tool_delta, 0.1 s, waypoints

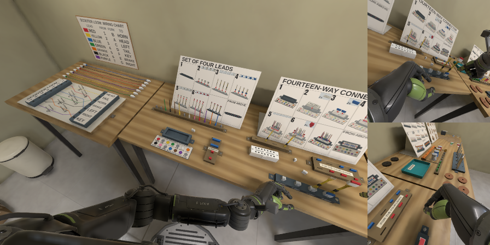R 632 551 143, 17 88 45, 92 2 -38, 0, tips 15 40 124, 17 51 125, 7 44 73, -10 40 65, -21 39 59. L 368 569 132, 89 38 -26, -28 0 -96, 6, tips 15 -32 124, 15 -63 125, 7 -43 74, -10 -40 66, -22 -39 59. Base. Head 6 49. Camera 1427, 0 75 66, 100 0 0

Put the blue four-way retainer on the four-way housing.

R528508518500500500504t500490500i498514501m500499501r500500501l500500501 L500500500500500500501t500501500i500499500m499500500r500499499l500500500 B500500500
